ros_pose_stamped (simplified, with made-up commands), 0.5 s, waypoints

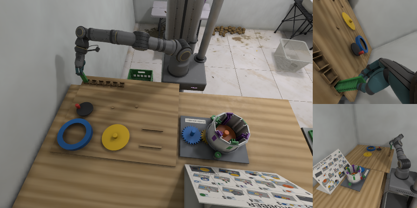R 235 -576 942, 12 -28 -95, 99 -1 13, 10, tips 10 24 105, 20 46 105, 5 47 105. Base. Camera 830 -87 1621, -53 -4 -85, -8 100 0
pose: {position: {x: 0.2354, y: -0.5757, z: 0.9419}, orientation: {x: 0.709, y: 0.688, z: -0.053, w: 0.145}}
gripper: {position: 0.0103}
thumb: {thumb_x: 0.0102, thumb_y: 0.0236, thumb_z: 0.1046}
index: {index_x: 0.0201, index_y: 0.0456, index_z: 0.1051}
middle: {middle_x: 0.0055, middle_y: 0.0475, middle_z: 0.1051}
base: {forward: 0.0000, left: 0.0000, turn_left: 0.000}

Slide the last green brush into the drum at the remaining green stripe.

pose: {position: {x: 0.2608, y: -0.4966, z: 0.9865}, orientation: {x: 0.637, y: 0.753, z: -0.042, w: 0.159}}
gripper: {position: 0.0000}
thumb: {thumb_x: 0.0138, thumb_y: 0.0395, thumb_z: 0.1003}
index: {index_x: 0.0185, index_y: 0.0378, index_z: 0.1015}
middle: {middle_x: 0.0052, middle_y: 0.0397, middle_z: 0.1016}
base: {forward: 0.0000, left: 0.0001, turn_left: 0.000}
